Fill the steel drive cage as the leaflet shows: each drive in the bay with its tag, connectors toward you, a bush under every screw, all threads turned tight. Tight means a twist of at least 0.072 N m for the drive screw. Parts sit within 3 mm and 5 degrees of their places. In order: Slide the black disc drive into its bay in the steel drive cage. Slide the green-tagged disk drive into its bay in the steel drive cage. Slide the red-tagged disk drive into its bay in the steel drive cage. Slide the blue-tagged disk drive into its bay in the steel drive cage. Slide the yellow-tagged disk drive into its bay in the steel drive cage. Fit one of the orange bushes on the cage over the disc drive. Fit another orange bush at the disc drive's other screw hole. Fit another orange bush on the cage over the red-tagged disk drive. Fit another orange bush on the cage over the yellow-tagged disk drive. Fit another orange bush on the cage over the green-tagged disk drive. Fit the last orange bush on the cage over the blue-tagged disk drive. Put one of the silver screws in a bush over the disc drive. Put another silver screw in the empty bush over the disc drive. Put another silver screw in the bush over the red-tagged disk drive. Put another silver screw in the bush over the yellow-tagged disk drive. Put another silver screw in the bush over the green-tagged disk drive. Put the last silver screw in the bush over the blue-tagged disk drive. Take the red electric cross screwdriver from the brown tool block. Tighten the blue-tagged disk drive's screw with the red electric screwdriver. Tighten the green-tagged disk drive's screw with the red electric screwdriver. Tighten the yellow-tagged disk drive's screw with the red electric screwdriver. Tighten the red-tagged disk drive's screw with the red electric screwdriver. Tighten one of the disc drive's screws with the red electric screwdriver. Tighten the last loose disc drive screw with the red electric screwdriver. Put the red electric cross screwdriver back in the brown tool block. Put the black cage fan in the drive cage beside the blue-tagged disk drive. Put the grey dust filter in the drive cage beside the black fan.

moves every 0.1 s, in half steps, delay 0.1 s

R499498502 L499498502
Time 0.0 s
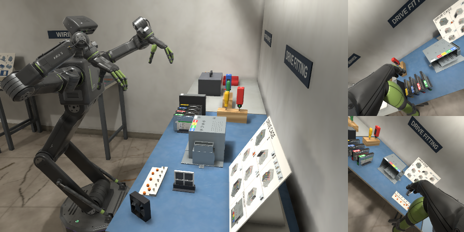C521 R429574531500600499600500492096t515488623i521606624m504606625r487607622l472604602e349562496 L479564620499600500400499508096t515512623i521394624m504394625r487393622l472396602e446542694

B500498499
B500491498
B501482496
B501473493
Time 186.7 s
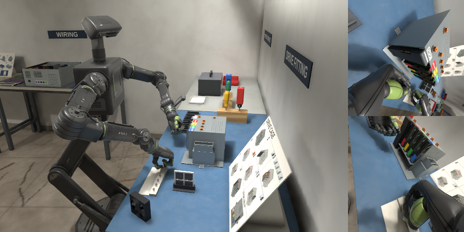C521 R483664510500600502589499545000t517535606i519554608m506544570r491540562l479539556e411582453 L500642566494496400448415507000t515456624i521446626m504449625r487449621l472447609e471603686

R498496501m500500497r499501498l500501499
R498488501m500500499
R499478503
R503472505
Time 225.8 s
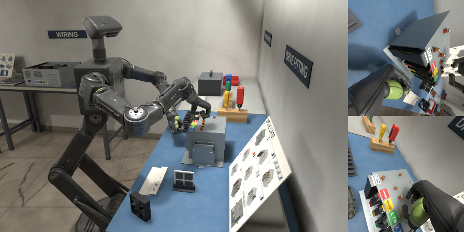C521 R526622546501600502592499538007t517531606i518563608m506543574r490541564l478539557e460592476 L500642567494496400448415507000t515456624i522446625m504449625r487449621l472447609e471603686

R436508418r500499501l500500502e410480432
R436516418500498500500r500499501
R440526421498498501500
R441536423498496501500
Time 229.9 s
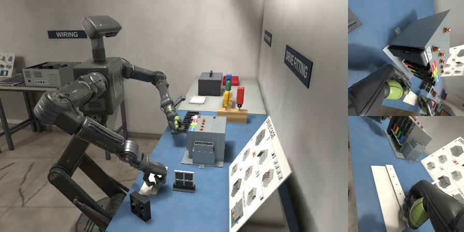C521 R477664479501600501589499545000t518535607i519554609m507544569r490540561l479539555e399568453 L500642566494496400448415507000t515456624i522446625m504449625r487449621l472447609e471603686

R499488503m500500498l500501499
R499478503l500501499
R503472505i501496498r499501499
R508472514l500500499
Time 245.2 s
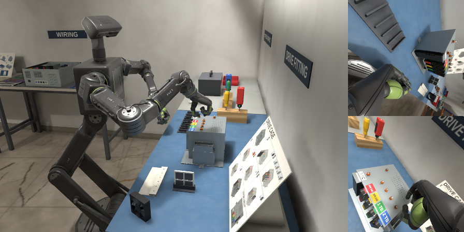C521 R528612536500600501597499525006t517532606i518563608m506543572r490540564l479539557e458589473 L479641605495496400448415507000t515456624i521446626m504449625r487449621l472447609e441585714

R497498499m500500502 L488500516
Rr500500501l500500502
hold
hold
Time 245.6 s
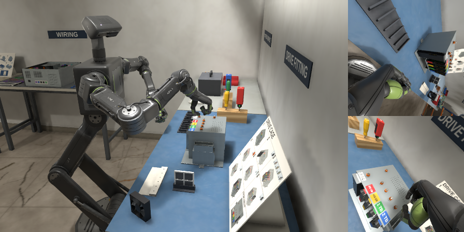C521 R528612536500600501597500525006t517532606i518562608m506543574r490540565l479539558e458589473 L477641608494495400448415507000t515456624i521446626m504449625r487449621l472447609e440582715

hold
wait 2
R498498496 L496500497
hold
R497498499
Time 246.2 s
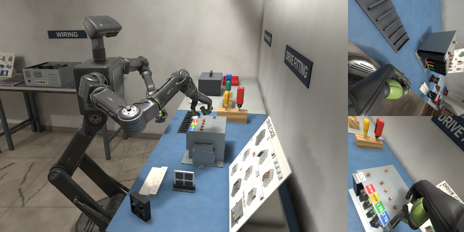C521 R528612536500600501597500525006t517532606i518562608m506543574r490540566l478539559e458589473 L477641608494495400448415507000t515456624i521446626m504449625r487449621l472447609e440583715

hold
hold
B500502500
B501507500
B503515500
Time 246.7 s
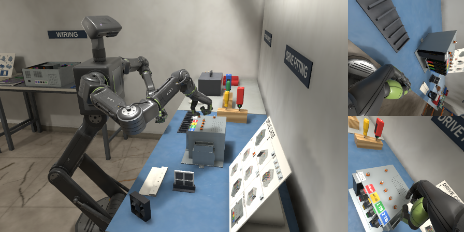C521 R528612536500600501597500525006t517532606i518562608m506543574r490540566l478539559e458589474 L477641608494496400448415507000t515456624i521446626m504449625r487449621l472447609e440583716

B505523500
B506531500
B507538500
B508544500
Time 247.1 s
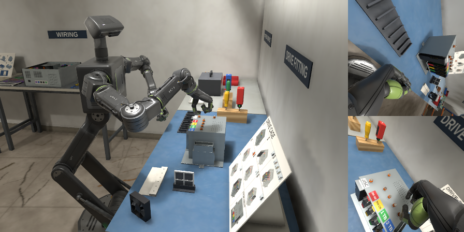C521 R530612545500600502597499525006t517532606i518562608m506543574r490540566l478539559e461589483 L479641616494496400448415507000t515456624i521446626m504449625r487449621l472447609e442583725

B509549500
B510554500
B511557500
B512561500
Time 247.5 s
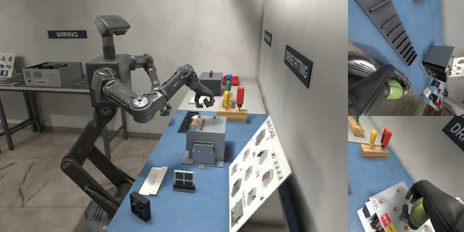C521 R535612569500600501597499525006t517532606i518562608m506543574r490540566l478539559e467589510 L485641641494496400448415507000t515456624i521446626m504449625r487449621l472447609e449583752

B512564500
B512565500
L498498501 B512565500
B511563500
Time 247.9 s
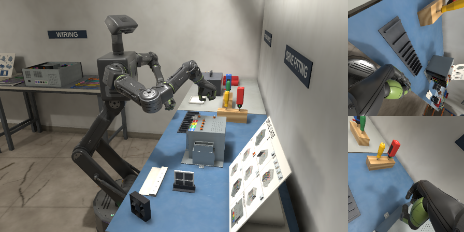C521 R542612597500600501597500525006t517532606i518562608m506543574r490540566l478539559e474589538 L492641669494495400448415507000t515456624i521446626m504449625r487449621l472447609e455583780

B511562500
B511558500
B511554500
B509550500
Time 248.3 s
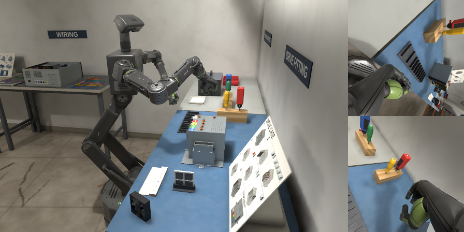C521 R548612621500600501597500525006t517532606i518562608m506543574r490540566l478539559e478589558 L497641693494495400448415507000t515456624i521446626m504449625r487449621l472447609e460583800

B508546500
B507539500
B506532500
B505525500
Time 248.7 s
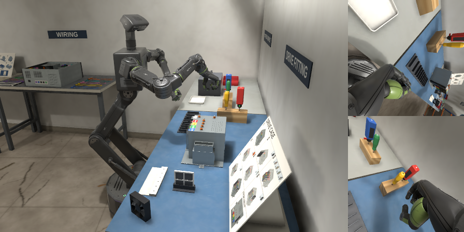C521 R553612643500600501597500525006t517532606i518562608m506543574r490540566l478539559e483589581 L502641715494495400448415507000t515456624i521446626m504449625r487449621l472447609e466583823

B504517500
B502509500
hold
hold
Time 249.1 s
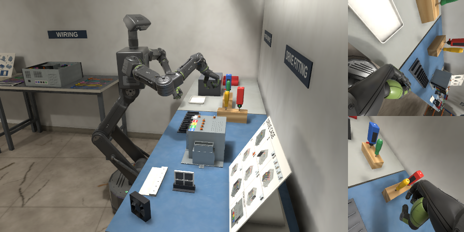C521 R555612649500600501597500525006t517532606i518562608m506543574r490540566l478539559e485589586 L504641721494495400448415507000t515456624i521446626m504449625r487449621l472447609e467583828

hold
hold
hold
hold
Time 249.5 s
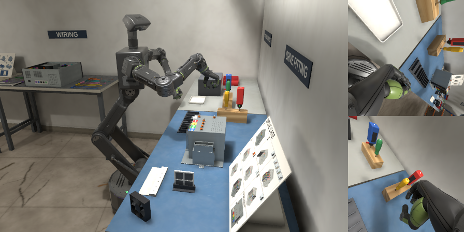C521 R554612648500600501597499525006t517532606i518562608m506543574r490540566l478539559e485589586 L504641720494496400448415507000t515456624i521446626m504449625r487449621l472447609e467583828

hold
hold
E499499
E486484
E464459
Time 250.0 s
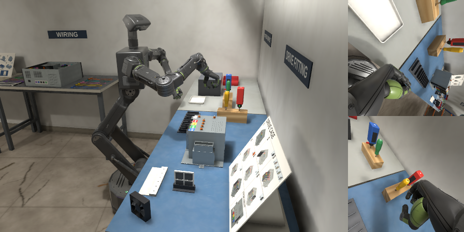C521 R554612649500600501597500525006t517532606i518562608m506543574r490540566l478539559e485589586 L504641720494495400448415507000t515456624i521446626m504449625r487449621l472447609e467583828

E442436
E436430
E451446
hold
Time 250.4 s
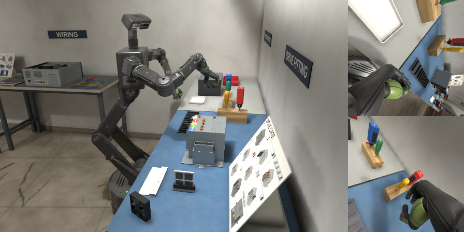C521 R554612649500600501597500525006t517532606i518562608m506543574r490540566l478539559e485589586 L504641720494495400448415507000t515456624i521446626m504449625r487449621l472447609e467583828

hold
hold
hold
hold
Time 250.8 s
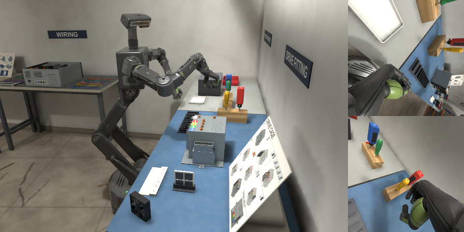C521 R554612649500600501597500525006t517531606i518562608m506543574r490540566l478539559e485589586 L504641720494495400448415507000t515456624i521446626m504449625r487449621l472447609e467583828

hold
Rt501500501
Rt501499503i499502504m500500502
Rt501490512i498513513m500499513r500499506l501500502
Rt500476517i500529517m498515536r499505532l502497517
Rt498464514i501537511m497546546r497535553l498515542
Rt498467506i505529503m498561535r497558547l493549545
Rt498480499m500541515r499555523l492563525
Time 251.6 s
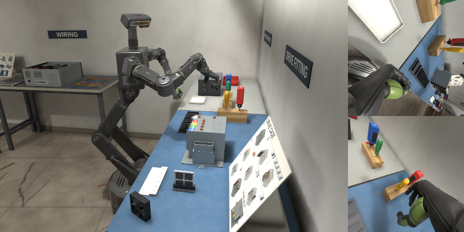C521 R554612649500600501597500525051t517508624i517591626m504557611r489545600l480537580e485589586 L504641720494495400448415507000t515456624i521446626m504449625r487449621l472447609e467583828

Rt499491498m501522501r501531504l494547503
Rm500509499r500517498l500520495
Rl500509495
hold
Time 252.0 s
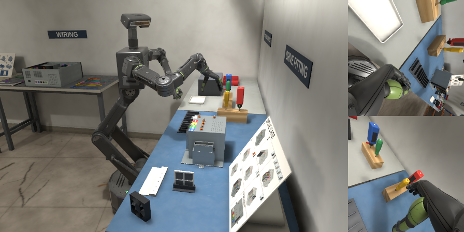C521 R554612649500600501597500525096t515488623i521606624m504603626r488601623l471599605e485589586 L504641720494495400448415507000t515456624i521446626m504449625r487449621l472447609e467583828

Rm500501500
Rt500504501i500497501m500498500r500498500l500500501
R508492500500504500500t500518502i500485501m500488500r500488500l501492505
R524484499500508500500
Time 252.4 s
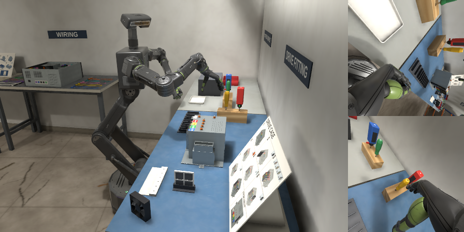C521 R554612649500600501597500525096t515488623i521605624m504606625r487606622l472604602e485589586 L504641720494495400448415507000t515456624i521446626m504449625r487449621l472447609e467583828

R544474499500512500500t500513501i500489500m500489500r500489500l501491504
R562466500500518500500t500503500m500495500r500496500l500492503
R576460500499522499500t500502500i500497500m500495500r500495500
R583456499499526499500m500495500r500496500
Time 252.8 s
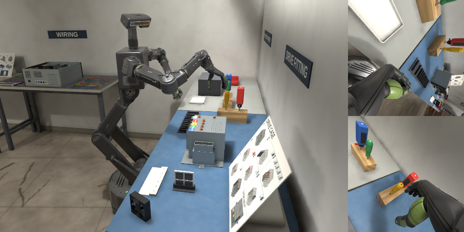C521 R564607648500600502599500515071t515505625i521590626m504592625r487593622l473593608e491587592 L504641720494496400448415507000t515456624i521446626m504449625r487449621l472447609e467583828

R591462497499528499500t500503500i500499500m501500500r500496500
R595474499499528499500t500499500i500499500m500499500r500499500
R589490499500526497500t500501500i500498500m500499500r500499500
R582500497500524497500t500505500i500496500m500497500r500499500
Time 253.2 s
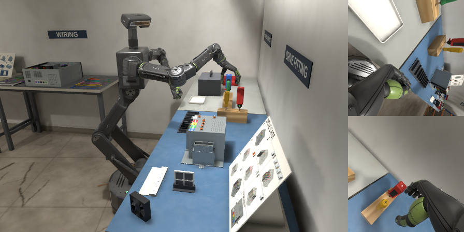C521 R587599648500600502600501493067t515506625i521588625m504589625r487589622l472590609e505579610 L504641721494495400448415507000t515456624i521446626m504449625r487449621l472447609e467583828

R564506496499520499500t500499500i499500500m500499500
R542508497499514499500t499499500i500501500m500499500
R523506497
R506502497500502497500
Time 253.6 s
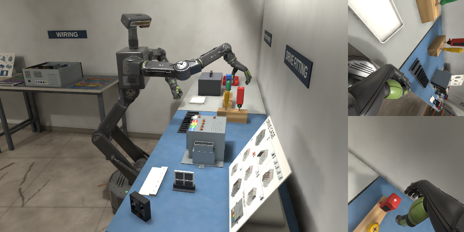C521 R599601648499600502598501481064t515507625i521586625m504588625r487588622l472590609e509576620 L504641721494495400448415507000t515456624i521446626m504449625r487449621l472447609e467583828

hold
hold
R499508507500504500500
R501520518500510500500
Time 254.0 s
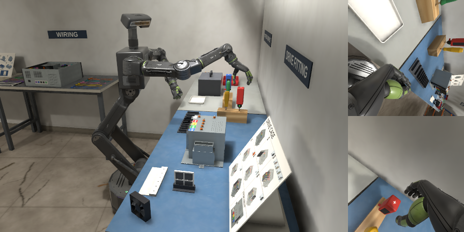C521 R600602648501600502598500479065t515507625i521587625m504587626r487588622l472590609e509576622 L504641721494495400448415507000t515456624i521446626m504449625r487449621l472447609e467583828

R501532524499512499500e504508518
R501542521499510499500
R501546513500506500500
R499550504
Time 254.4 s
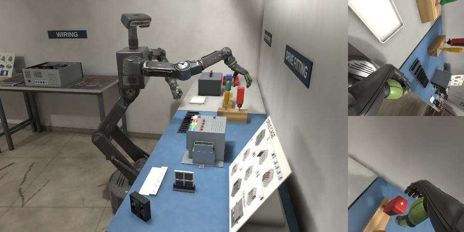C521 R601608653501600501596499472065t515507625i521587625m504587626r487588622l472590609e510578624 L504641721494495400448415507000t515456624i521446626m504449625r487449621l472447609e467583828

R496550499
R497546497
R497538497
R497528500
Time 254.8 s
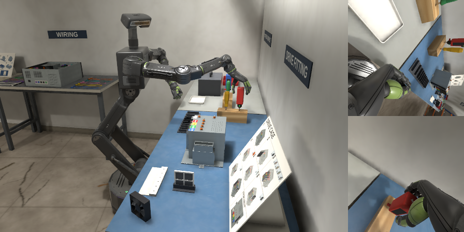C521 R601619653501600501596500471065t515507625i521587625m504587626r487588622l472590609e510584625 L504641721494495400448415507000t515456624i521446626m504449625r487449621l472447609e467583828

R499514499
hold
R496498499
Rt500503500i500495500m500495500r500495500l500494501
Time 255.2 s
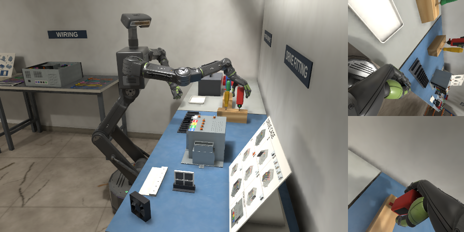C521 R601624654501600501596500471065t515507625i521587625m504587626r487588622l472590609e509586625 L504641721494495400448415507000t515456624i521446626m504449625r487449621l472447609e467583828

R497498497
Ri500495500m500495500r500495500l500494500
Rt500503500i500495500m500495500r500495500l500496500
Ri500495500m500495500r500495500l500497500
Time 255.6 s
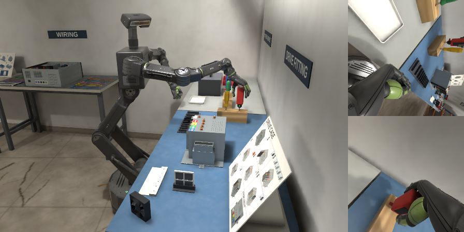C521 R601624654501600501596500471058t515509625i521582625m504583626r487583622l472584610e509586625 L504641721494495400448415507000t515456624i521446626m504449625r487449621l472447609e467583828

Rt500503500i500495500m500495500r500495500l500496500
Rt500503500i500495500m500495500r500495500l500496500
Rt500504500i500495500m500494500r500495500l500496500
Rt500504500i500495500m500494500r500495500l500496500
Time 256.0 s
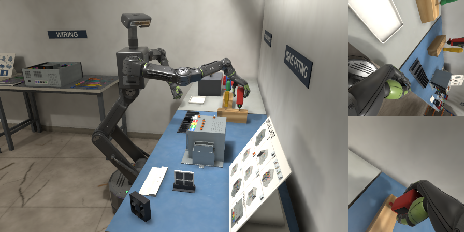C521 R601624654501600501596500471048t515512625i521576625m504576626r487577622l472579609e509586625 L504641721494495400448415507000t515456624i521446626m504449625r487449621l472447609e467583828

Rt500504500i500495500m500494500r500495500l500496500
Rt500505500i500501500m500500499r500495500l500496500
Rt500506500r500495500l500496500
Rt501508499i500495499m500496499r500494500l500493500
